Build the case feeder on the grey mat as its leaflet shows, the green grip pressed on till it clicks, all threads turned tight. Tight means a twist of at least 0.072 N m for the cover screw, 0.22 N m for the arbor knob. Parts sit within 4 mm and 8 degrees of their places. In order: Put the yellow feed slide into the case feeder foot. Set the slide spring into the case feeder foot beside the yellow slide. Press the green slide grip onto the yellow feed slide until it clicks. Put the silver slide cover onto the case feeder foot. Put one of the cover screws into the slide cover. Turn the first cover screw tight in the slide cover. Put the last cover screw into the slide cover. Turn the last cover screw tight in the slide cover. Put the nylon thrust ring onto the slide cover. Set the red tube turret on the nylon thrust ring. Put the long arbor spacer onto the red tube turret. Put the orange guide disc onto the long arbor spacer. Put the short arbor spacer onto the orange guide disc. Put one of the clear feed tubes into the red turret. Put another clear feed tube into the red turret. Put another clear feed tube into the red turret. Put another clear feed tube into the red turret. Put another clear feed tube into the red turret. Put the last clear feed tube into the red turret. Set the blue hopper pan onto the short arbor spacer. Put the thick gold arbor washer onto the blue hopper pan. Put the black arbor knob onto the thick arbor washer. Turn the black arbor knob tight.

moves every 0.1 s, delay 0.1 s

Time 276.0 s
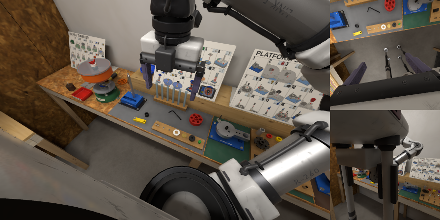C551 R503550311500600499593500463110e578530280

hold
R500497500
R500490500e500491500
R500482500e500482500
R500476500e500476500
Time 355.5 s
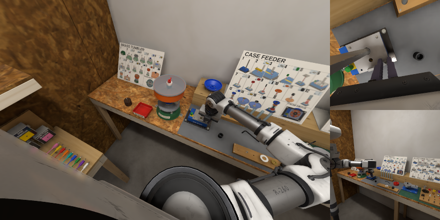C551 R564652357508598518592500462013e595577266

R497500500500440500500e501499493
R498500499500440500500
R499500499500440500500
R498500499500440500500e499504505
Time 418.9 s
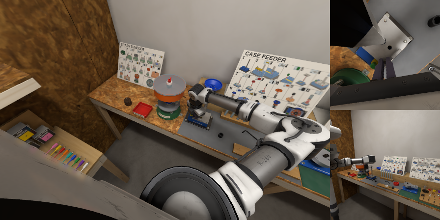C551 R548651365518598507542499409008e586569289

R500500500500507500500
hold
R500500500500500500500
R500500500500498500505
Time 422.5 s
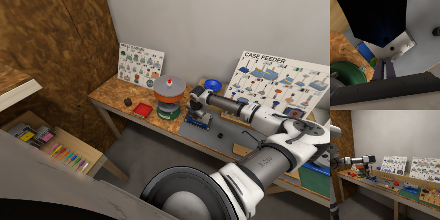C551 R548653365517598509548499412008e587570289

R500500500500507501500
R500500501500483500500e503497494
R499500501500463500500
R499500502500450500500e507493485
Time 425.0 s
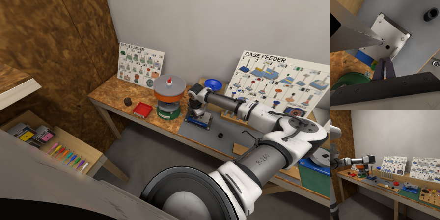C551 R548652365517598509548500412009e587569288

R499500502500445500500e507495484
R498501501500446500500
R499499501500455500500e504495489
R498500500500469500496
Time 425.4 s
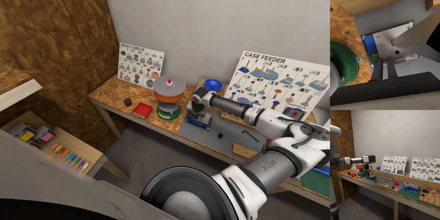C551 R547653366506598518595500468013e590568282

R500500500500493500500
R500500499500516500496
R501500500500537500500e496501510
R502500499500550500497
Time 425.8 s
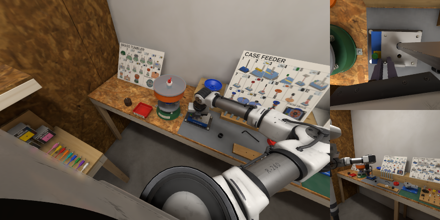C551 R547652366506598518595500469009e589568283

R502500499500555500500e494503515
R502500499500554500500
R501500499500545500500e494503513
R501500499501532500505
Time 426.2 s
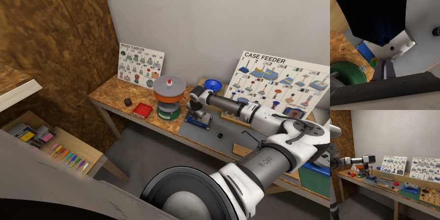C551 R548653365516598510555499417008e587570288

R500500500501507500500
R500500501500483500500
R499500501500463500500e506494488
R499500501500451500500
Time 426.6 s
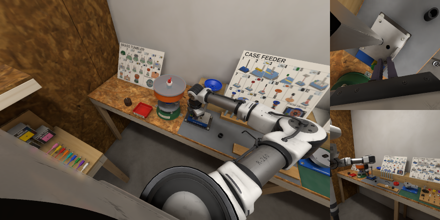C551 R548652365518598508542500409013e587570289

R498500502500445500500e507494484
R498501501499445500500
R499500501500454500500
R499500500500469500496e503498492
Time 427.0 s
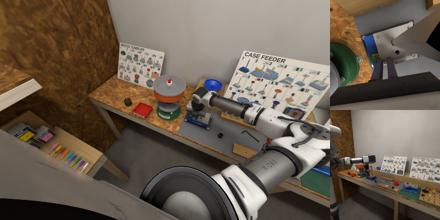C551 R547652366508598517592500460013e589568284

R500500500500493500500
R500500500500516500496
R501500500500537500500e496500510
R501500499500550500500
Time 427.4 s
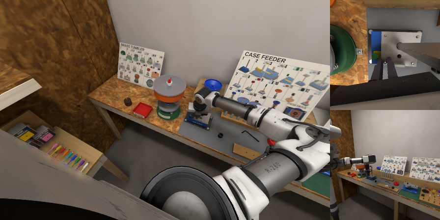C551 R547652366506598518595500469013e589568283

R502500499500555500500e493502516
R501500498500554500497
R501500499501545500500
R501500499501532500505e497504507
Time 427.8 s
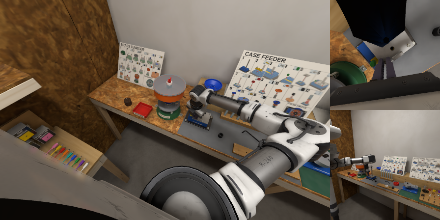C551 R548652365517598508548499412008e586569289

R500500500500507501500
R500500501500483500500
R499500501500463500500e505495489
R499500501500451500500
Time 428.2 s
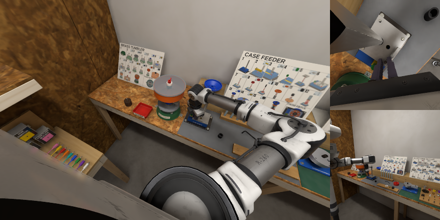C551 R548653365517598509548500412013e587570288

R498500501500445500500e507495484
R498500501500445500500
R499500501500455500500e505496488
R499501501500469500496
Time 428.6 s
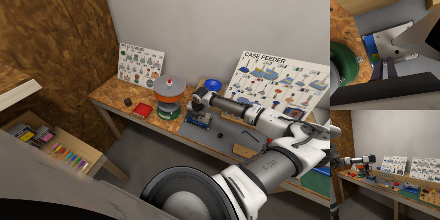C550 R547653366506598518595500469013e590568282

R500500500500493500500
R500500499500516500496
R501500500500537500500e496500510
R502500500500549500497
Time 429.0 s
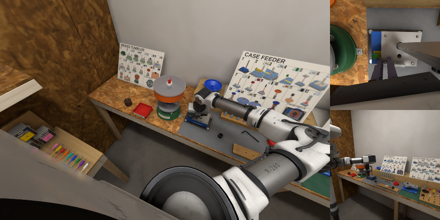C551 R547653366505598519597500475009e590569282

R502500499500555500500e493502516
R502500499500555500500
R501500499500546500500e494503513
R501500499501533500500
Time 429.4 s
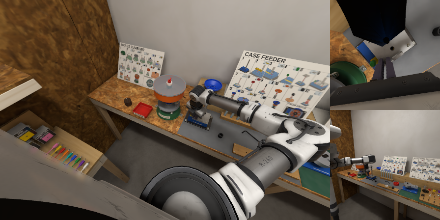C551 R548652365517598508548499412008e586570290

R500500499501518500500
R500500500
hold
hold
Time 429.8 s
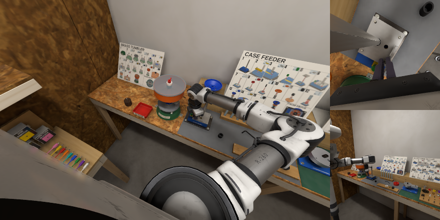C551 R548652365519598505527500404008e586570291

R500500500500489500505
R500500501500476500500e504496492
R500500501500461500500
R499500502500450500500e507494485
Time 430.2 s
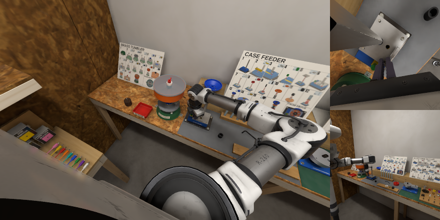C551 R548652365517598508541500409008e586570289

R498500502500445500500
R498500501500446499500e505495487
R498500500500455499500
R499500500499468500496
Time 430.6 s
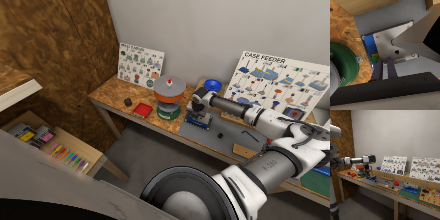C550 R547652366508598518592500460013e589568283

R500500500499493500500
R500500500500517500496e498498505
R501500500500537500500
R502500499500549501497e494501514
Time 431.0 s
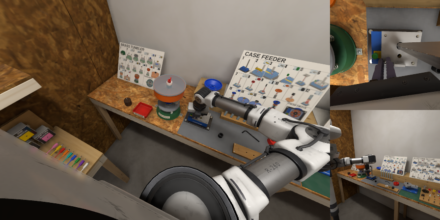C551 R547652366507598518595499469009e589567284

R502500499501555501500
R502500499501554500500e494504514
R501500499501545500500
R501500499500532500505
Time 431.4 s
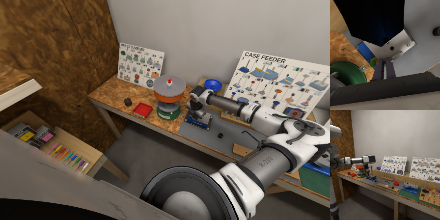C551 R548653365517598509548499412008e586570289

R500500500500507500500e499500502
R500500501500483500500
R500500501500463500500e505493489
R499500502500451500500
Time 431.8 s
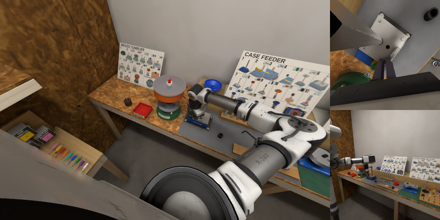C551 R548652365518598507542499409013e586570290

R498500502500445500500e507494484
R498500501500445500500
R498500500500455500500
R498500500500469500496
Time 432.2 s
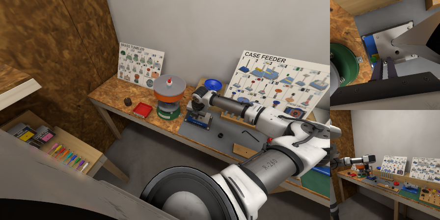C551 R547652366506598518595500468013e590568282

R499500500500493500500e501498498
R501500500500516500496
R501500500500537500500e496499510
R502501499500549500497
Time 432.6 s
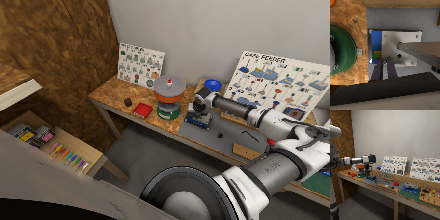C550 R547653366506598518595500469009e589568283

R502501499500555500500e493502516
R502501499500555501500
R501501499501546500500
R501501499501531500505e496502508
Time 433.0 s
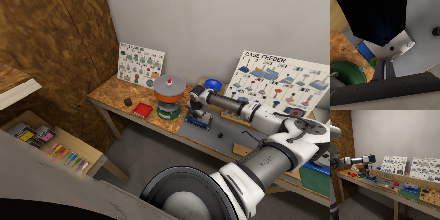C551 R548652365516598510555500417008e587569288

R500501500500507500500
R500501501500484500500
R499501501500463500500
R499501502500450500500e507495485
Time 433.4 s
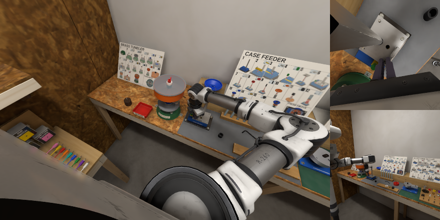C551 R548652365517598509547500412012e587569288

R498500502500444500500
R498500501500445500500e506494485
R498500500500455500500
R499500500500468500496
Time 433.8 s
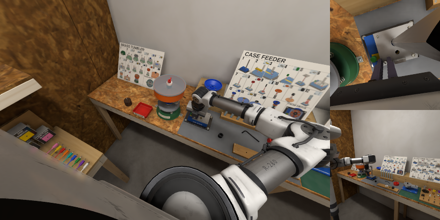C551 R547652366506598518595500468013e590567282

R500500500500493500500
R501500500500516500496
R501500500500537500497e495499512
R502500499500550500500
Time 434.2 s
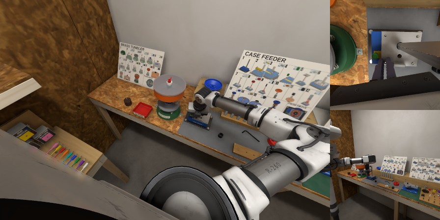C551 R547652366505598519597500475009e590567282

R502500499500555500500e492502518
R502500499500554501497
R501500499500545500500e494504513
R501500499501534500500
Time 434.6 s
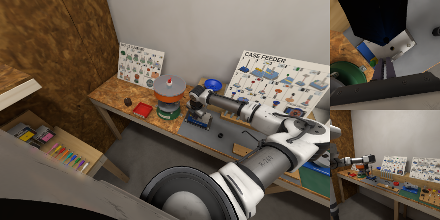C551 R548652365516598510556499417008e587569288

R501500499501518500500
R500500500
R500500500500501500500
hold
